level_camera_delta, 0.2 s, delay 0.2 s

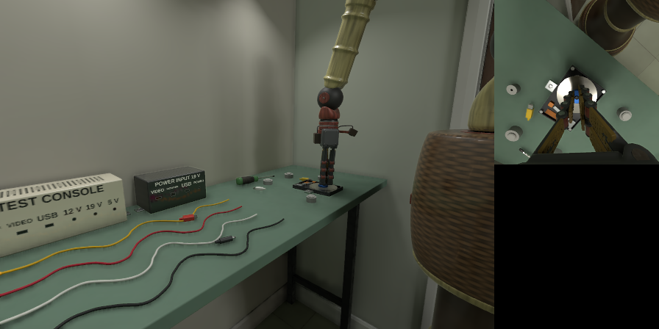R 275 221 824, 0 100 1, -11 1 -99, 8. Camera 1083, 0 19 98, 100 2 0

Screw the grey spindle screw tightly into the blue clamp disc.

R496501495500608500499
